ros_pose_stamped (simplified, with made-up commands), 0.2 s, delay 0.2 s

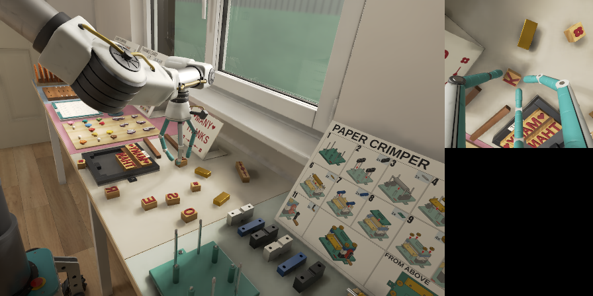R 547 -122 31, 0 -1 -100, -98 -19 0, 41, tips 0 -45 200, 15 9 199, -16 9 200. Base. Camera 140 -860 495, 56 70 -44, 80 -59 9
pose: {position: {x: 0.5475, y: -0.1218, z: 0.0306}, orientation: {x: 0.770, y: -0.638, z: 0.001, w: 0.003}}
gripper: {position: 0.0409}
thumb: {thumb_x: 0.0000, thumb_y: -0.0449, thumb_z: 0.1999}
index: {index_x: 0.0153, index_y: 0.0090, index_z: 0.1994}
middle: {middle_x: -0.0156, middle_y: 0.0089, middle_z: 0.1996}
base: {forward: 0.0000, left: 0.0000, turn_left: 0.000}

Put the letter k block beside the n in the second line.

pose: {position: {x: 0.5476, y: -0.1221, z: 0.0259}, orientation: {x: 0.770, y: -0.638, z: 0.002, w: 0.002}}
gripper: {position: 0.0295}
thumb: {thumb_x: 0.0000, thumb_y: -0.0359, thumb_z: 0.1999}
index: {index_x: 0.0073, index_y: 0.0039, index_z: 0.1993}
middle: {middle_x: -0.0076, middle_y: 0.0039, middle_z: 0.1996}
base: {forward: 0.0001, left: -0.0001, turn_left: 0.000}
